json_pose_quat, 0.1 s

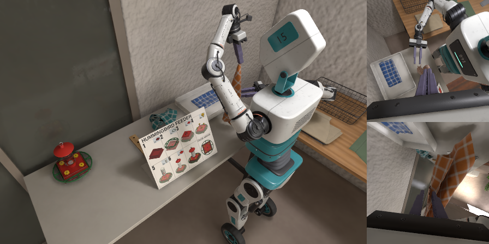R 366 -100 239, 46 89 0, -87 46 -16, 25. L 353 -29 496, -25 -22 -94, -93 31 18, 2. Base. Camera -314 923 1120, 56 -46 -69, -64 -77 0
{"right": {"position": [0.366, -0.100, 0.239], "rotation": [0.632, -0.414, 0.573, 0.317], "gripper": 0.025}, "left": {"position": [0.353, -0.029, 0.496], "rotation": [0.170, 0.587, -0.791, 0.015], "gripper": 0.002}, "base": [0.000, 0.000, 0.000]}

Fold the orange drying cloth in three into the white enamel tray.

{"left": {"rotation": [0.170, 0.587, -0.792, 0.015], "gripper": 0.000}}
